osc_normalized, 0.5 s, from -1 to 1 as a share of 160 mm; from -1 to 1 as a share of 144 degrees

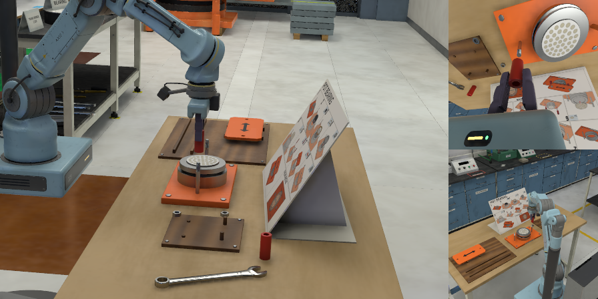R 569 -289 156, 0 0 -100, 0 100 0, 21. Base. Camera 743 -1928 641, -7 95 -30, 100 8 4

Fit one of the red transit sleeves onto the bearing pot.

[0.002, 0.005, -0.165, 0.000, 0.000, 0.000, 1.00, 0.000, 0.000, 0.000]
